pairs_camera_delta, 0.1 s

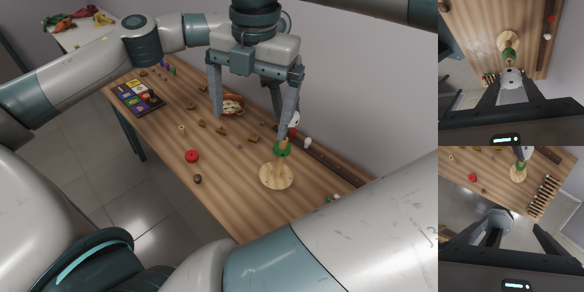R 58 -50 455, 5 68 74, 85 36 -39, 128. L 216 -94 717, 29 83 48, 76 -51 41, 58. Base. Camera 803, -5 -67 -74

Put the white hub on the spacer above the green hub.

R: position x=+0 y=+0 z=+0 rotation rx=+0.0 ry=+0.1 rz=-0.1 | L: position x=+1 y=+17 z=+18 grip=-10 | base forward=+0 left=+0 turn_left=+0.0
